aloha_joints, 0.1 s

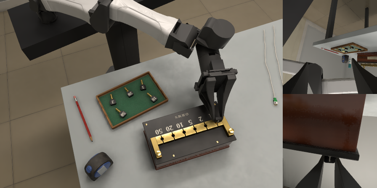R joints 34 88 13 1 148 11, 715 -28 103, 91 -41 -11, 41 91 1, 19. L joints 42 -41 150 20 74 4, 214 92 154, 37 -71 -60, 77 59 -22, 75. Camera 848 -293 648, -46 20 -87, 48 88 -5
[0.741, -0.721, 2.616, 0.354, 1.294, 0.064, 1.00, 0.592, 1.535, 0.229, 0.017, 2.577, 0.185, 0.25]

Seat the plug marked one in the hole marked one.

[0.741, -0.721, 2.616, 0.354, 1.294, 0.064, 1.00, 0.592, 1.536, 0.225, 0.025, 2.576, 0.185, 0.12]
